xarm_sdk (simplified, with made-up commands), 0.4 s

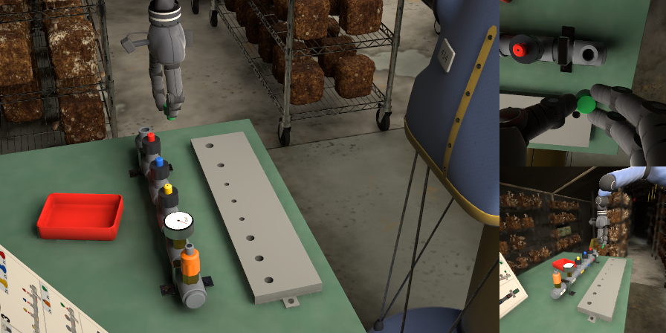R 661 -200 109, 0 1 -100, 6 -100 -1, 12, tips 0 -17 175, 15 18 177, -15 16 177. Camera 832 1075 862, -21 -79 -58, -97 25 1
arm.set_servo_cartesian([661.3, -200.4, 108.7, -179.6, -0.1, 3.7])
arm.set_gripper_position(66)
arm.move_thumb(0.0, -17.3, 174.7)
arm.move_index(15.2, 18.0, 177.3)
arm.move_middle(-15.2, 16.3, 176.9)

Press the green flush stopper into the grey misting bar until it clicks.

arm.set_servo_cartesian([702.8, -204.7, 107.1, -180.0, -0.3, 3.7])
arm.set_gripper_position(0)
arm.move_thumb(0.0, 17.0, 155.1)
arm.move_index(15.2, -12.9, 162.5)
arm.move_middle(-15.2, -12.4, 163.1)
